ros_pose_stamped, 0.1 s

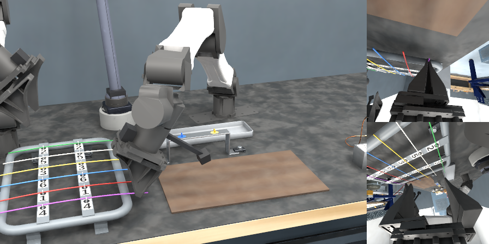R 198 -241 993, 16 61 -77, -94 33 7, 75. L 438 -69 890, -8 -53 -84, 99 -14 -1, 0. Camera 1214 -282 1377, -86 34 -39, 37 93 -2
right_pose: {position: {x: 0.1982, y: -0.2411, z: 0.9934}, orientation: {x: -0.533, y: 0.777, z: 0.219, w: 0.254}}
right_gripper: {position: 0.0750}
left_pose: {position: {x: 0.4375, y: -0.0688, z: 0.8897}, orientation: {x: 0.722, y: 0.632, z: -0.215, w: 0.182}}
left_gripper: {position: 0.0005}

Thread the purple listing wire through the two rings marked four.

left_pose: {position: {x: 0.4374, y: -0.0697, z: 0.8894}, orientation: {x: 0.722, y: 0.632, z: -0.215, w: 0.182}}
left_gripper: {position: 0.0000}
